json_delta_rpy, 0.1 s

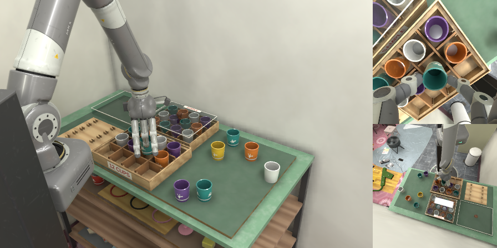R 472 -125 128, -1 -1 -100, -94 -34 1, 47, tips 0 -36 176, 30 126 156, 0 34 178, -30 126 155. Base. Camera -530 -535 835, 83 21 -52, 22 -98 -5

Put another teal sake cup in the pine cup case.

{"arm": {"position": {"x": 0.0, "y": 0.1, "z": -3.8}, "grip": 0.21}}
